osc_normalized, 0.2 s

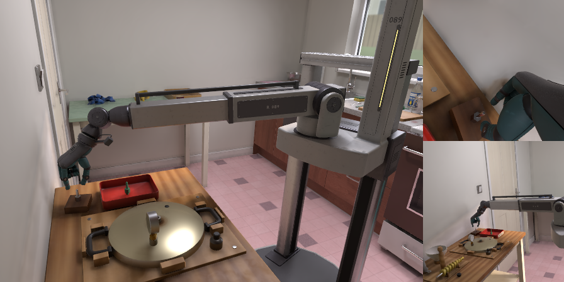R 825 -401 935, 0 0 -100, 100 1 0, 15, tips 15 24 122, 15 72 123, 6 36 86, -8 31 79, -18 32 70. Base. Camera 1066 520 1413, -63 -69 -35, -75 67 3

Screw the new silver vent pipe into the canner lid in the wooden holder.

[-0.009, 0.021, -0.131, 0.000, 0.000, 0.000, 0.68, 0.000, 0.000, 0.000, 0.000, 0.000, 0.000, 0.000, 0.000, 0.000, 0.000, 0.000, 0.000, 0.000, 0.000, 0.000, 0.000, 0.000, 0.000]
